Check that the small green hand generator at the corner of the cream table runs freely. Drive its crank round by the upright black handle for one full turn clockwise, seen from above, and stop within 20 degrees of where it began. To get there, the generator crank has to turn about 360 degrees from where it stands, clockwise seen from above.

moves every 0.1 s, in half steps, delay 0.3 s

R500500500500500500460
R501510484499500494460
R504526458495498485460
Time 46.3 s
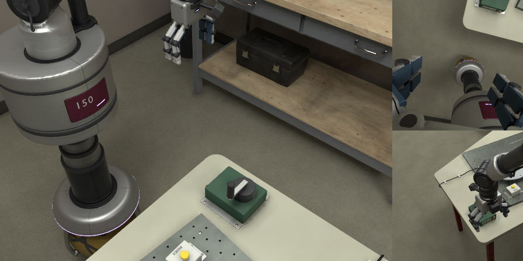C544 R496651488500600500433500426120e432535498

R506542429491496475460
R509552414488494470460
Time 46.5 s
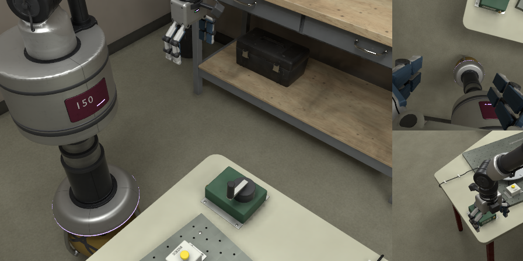C544 R496651488500600500433500426118e432535498

R509556406485494468461
R509556404483494469500
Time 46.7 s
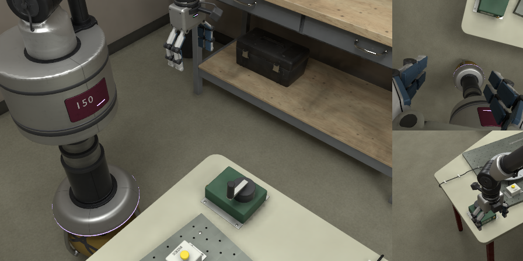C544 R496654484506600498433503426104e432535497

R508556402481494469500
R509556404480496472500
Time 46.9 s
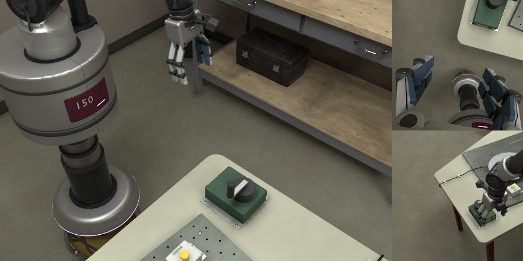C544 R497660475516598494435507424085e433536494

R509558404478496472500
R508558402476494472500
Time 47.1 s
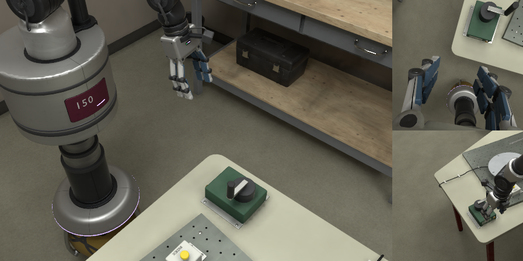C544 R498665466527596490438509422066e434537490

R505556399476494474500
R505554399474496475500
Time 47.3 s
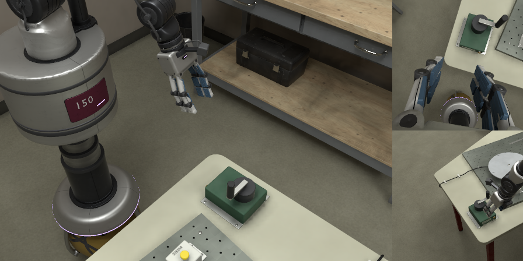C544 R499671457536592484439510421060e437540486

R508554402472496473500
R509556404470496474500
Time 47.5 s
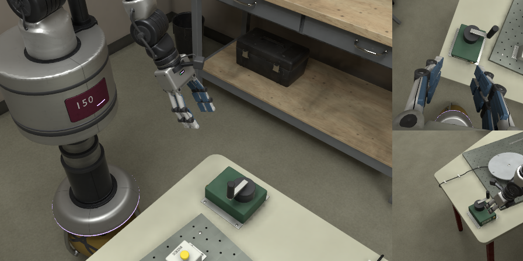C544 R500676448544587478442509419060e441544480

R507550415472498475500
R506542429476500481500
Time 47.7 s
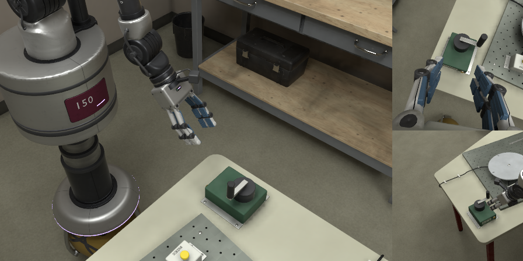C544 R501682438552581472444507417060e445550472

R504526452483500485500
R501514477
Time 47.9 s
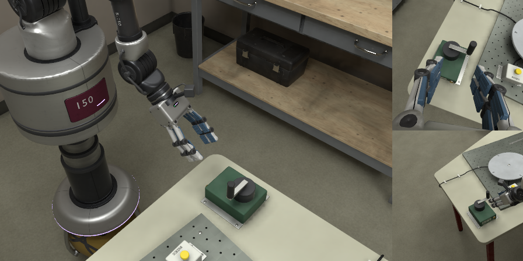C544 R502687429559573466446504416060e449558464

hold
R500500500498500500500
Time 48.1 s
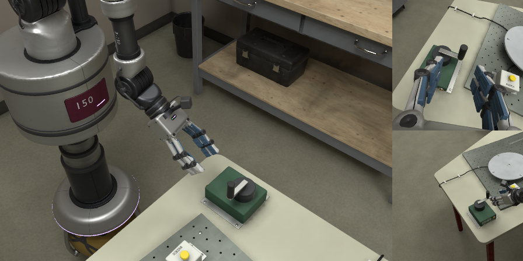C544 R502691423563567460446501416060e451565457

hold
hold
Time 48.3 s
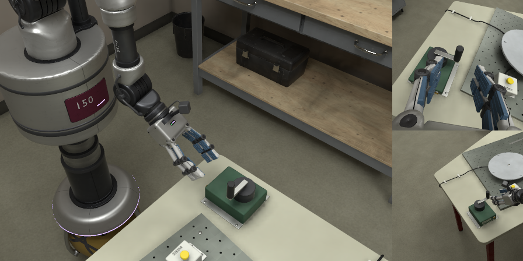C544 R502692421565564459446501416060e452569454

R523514485500500500486
R547526472500500500481
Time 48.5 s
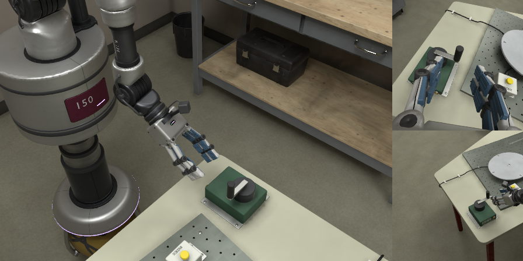C544 R502692421565564459446500416060e452569454

R565536460
R567538459500500500484
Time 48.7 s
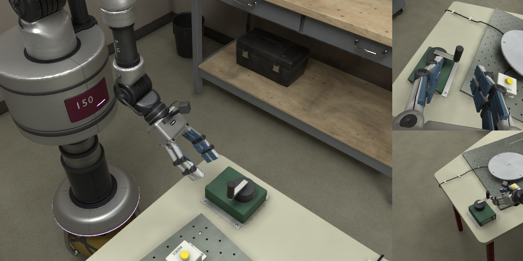C544 R502692421565564459446500416060e452569455

R559534461
R550528467
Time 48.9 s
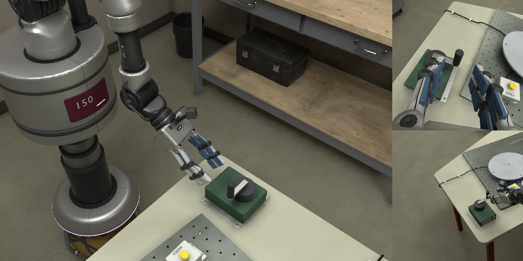C544 R508695417565564459446500416050e454572454

R538520476
R525514484
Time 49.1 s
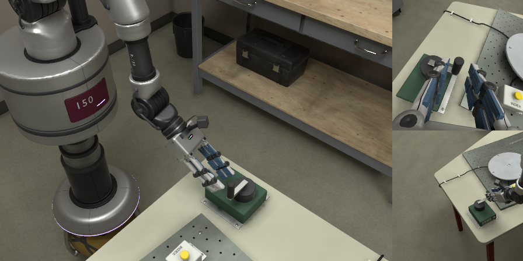C544 R514699413565564459446500416038e456577453

R513506493
R504504497500500500503
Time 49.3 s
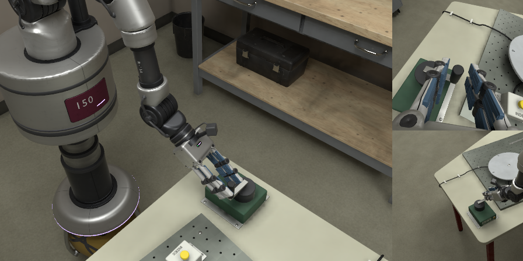C544 R519701410565564459446500416038e458581452

R500500500500500500503
R500500500500500500462
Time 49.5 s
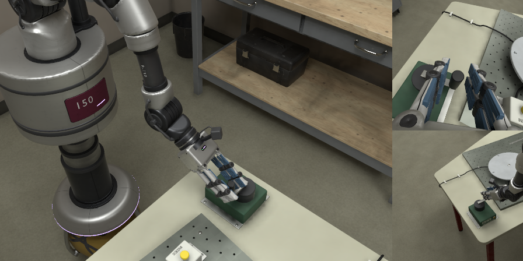C544 R521702409565564459446500416038e459583452

hold
R500500500
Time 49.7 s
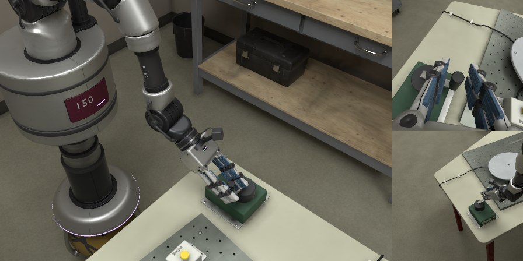C544 R521703409565564459446500416039e459584452

hold
hold
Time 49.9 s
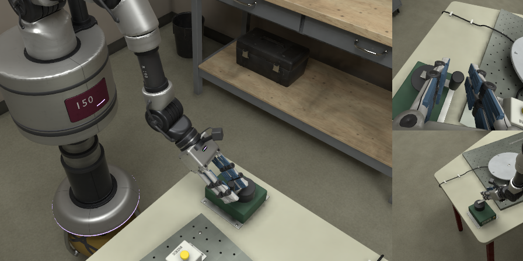C544 R521703409565564459446500416034e459584452

hold
hold
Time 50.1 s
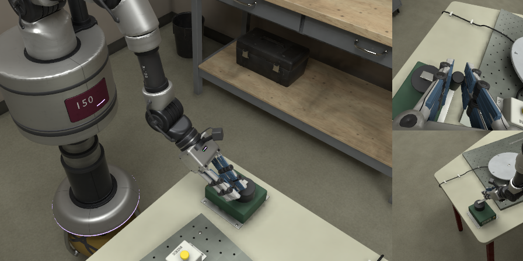C544 R522703409565564459447500416019e459584452

hold
hold
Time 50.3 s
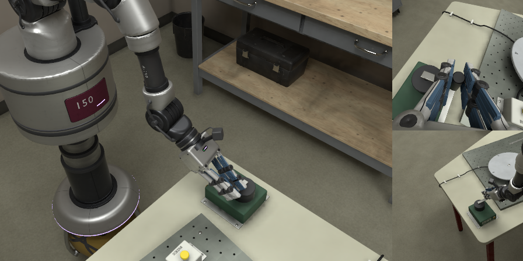C544 R522703409565564459446500416019e459584452

hold
R491500508
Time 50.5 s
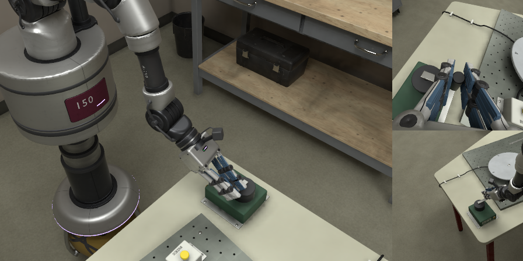C544 R522703409565564459446500416019e459584452

R483500518
R472500534
R467500548
R471500559
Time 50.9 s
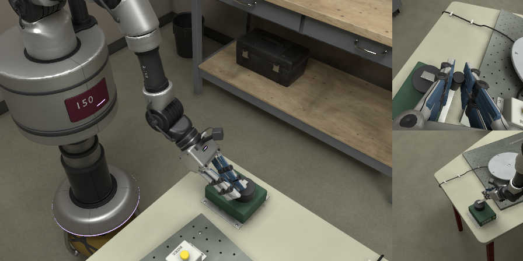C544 R521703409565564459446500416019e459584452

R477500566
R488500568
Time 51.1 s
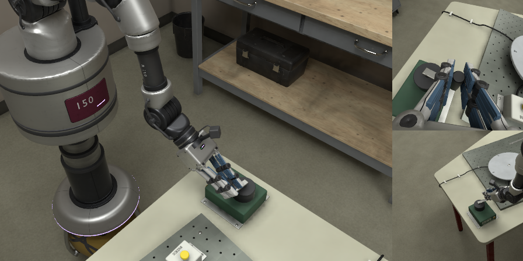C544 R519703411565563457445500416019e460583453

R499500572
R510500569
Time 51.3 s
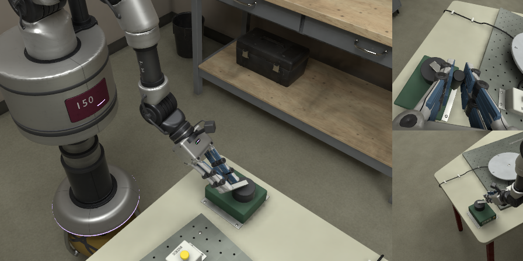C544 R517703416565563458446500416019e460582454

R522500559
R536500556
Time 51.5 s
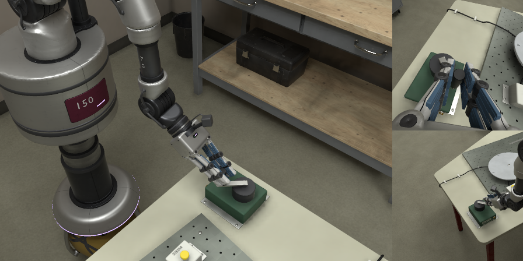C544 R516703422564563457444499417020e462581458

R547500549
R554500532
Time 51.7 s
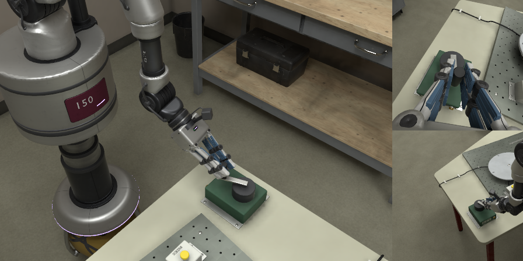C544 R516703427564563457445500417019e465581461

R564500521
R567500508
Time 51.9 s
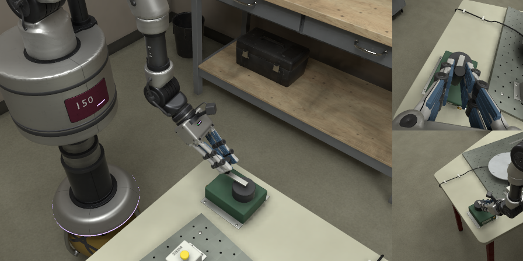C544 R519703433564564458445500416019e467580466

R566500494
R570500481
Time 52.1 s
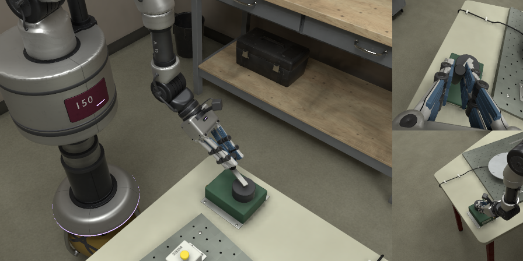C544 R523703436564564457444500417020e469581470

R565500468
R554500456
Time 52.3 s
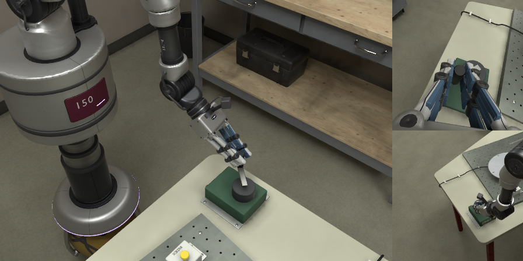C544 R529703437563565457444499417020e470581472

R550500447
R540500436
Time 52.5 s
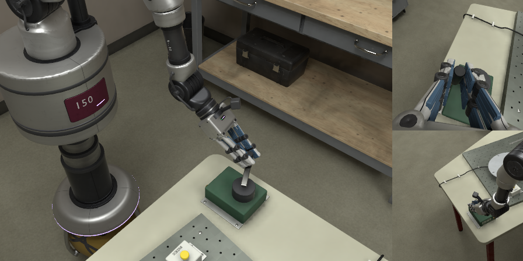C544 R535703435564565459446500416019e471583472

R529500433
R516500429
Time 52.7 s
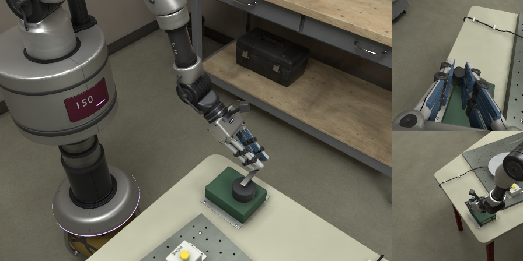C544 R540703432564565459446500416019e471585471

R503500434
R492500430
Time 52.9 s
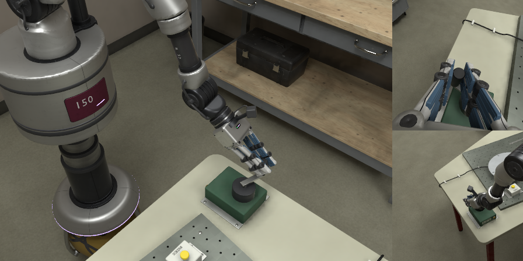C544 R544703427564565460446501416020e471587468

R480500435
R468500445
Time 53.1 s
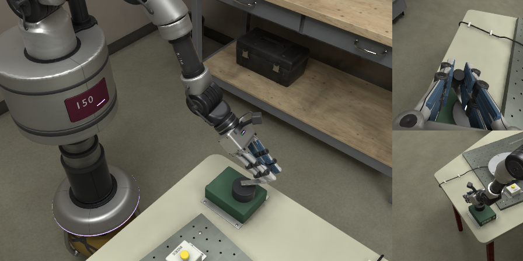C544 R546703421564565459446501416019e470589465

R457500452
R447502462
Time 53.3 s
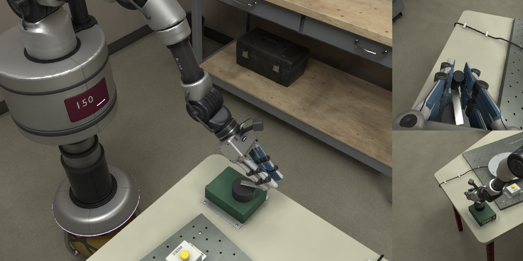C544 R545703415564565459446500416019e469590462

R441502473
R434502489
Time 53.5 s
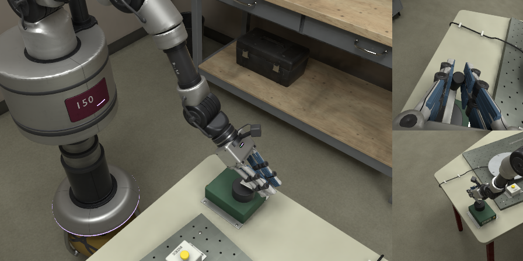C544 R543702410565564459446501416019e467590458

R431502502
R435502514
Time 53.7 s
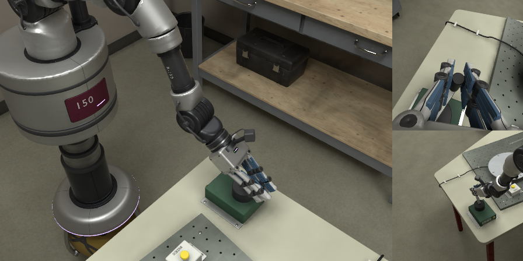C544 R539702406565564458446500416019e465589456

R441502522
R458502523
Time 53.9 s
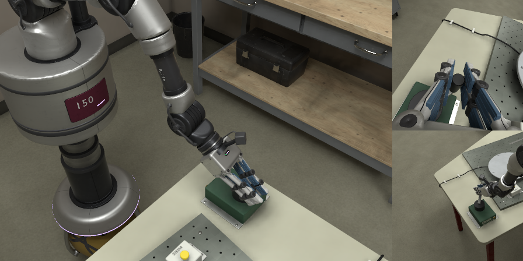C544 R534702405565563458445500416019e463588454

R468502523
R479502517
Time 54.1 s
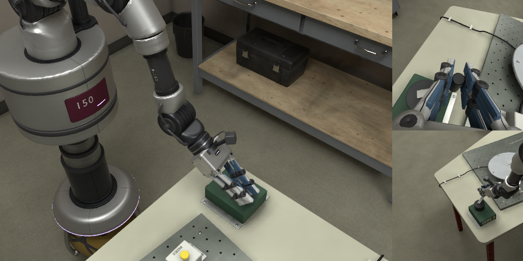C544 R528702405565563458446500416019e461586452

hold
hold
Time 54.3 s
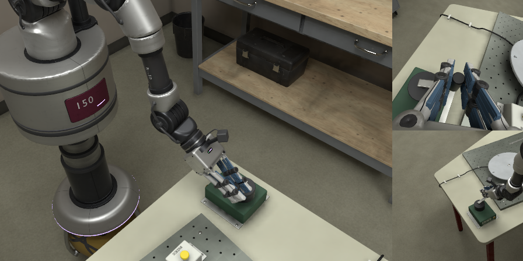C544 R524702407565563457445499416019e460585452

hold
R496502503502498502515
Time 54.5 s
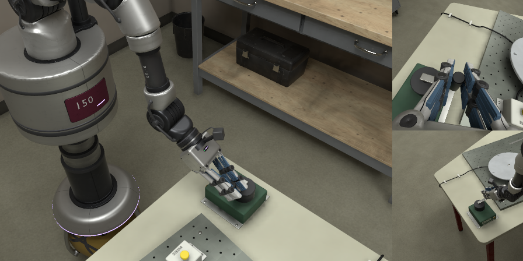C544 R522702409565563458445500416019e460584452

hold
hold
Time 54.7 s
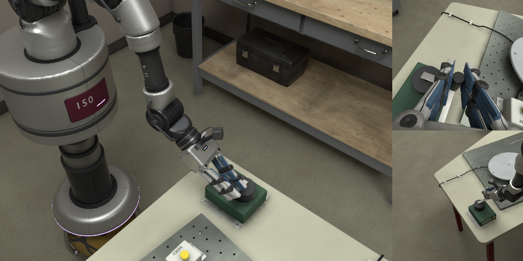C544 R522702409565563458446500416019e460584452

hold
hold
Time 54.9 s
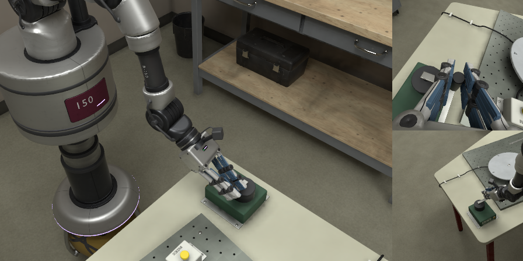C544 R522702409565564458446500416019e460584452

hold
R495492505500500500538
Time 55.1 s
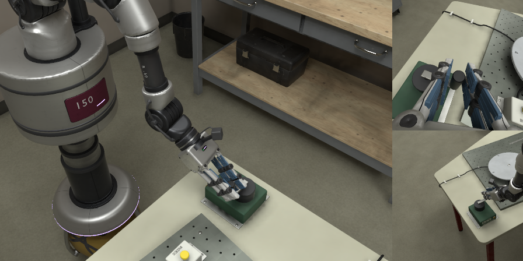C544 R521703409565564459446500416030e459584452

R482478512
R466458521
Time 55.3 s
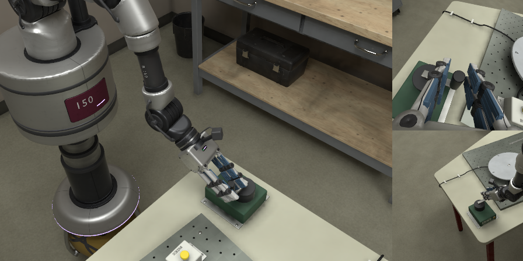C544 R521703409565564459446500416034e459583452

R451440531
R444428536
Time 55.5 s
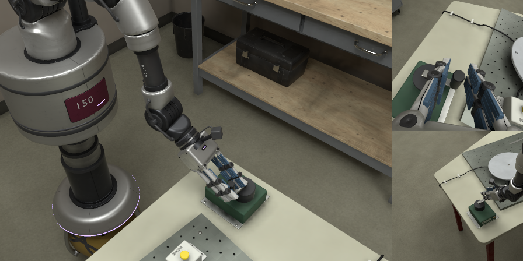C544 R521702410565564459446500416037e459583452

R441424539
R446432534
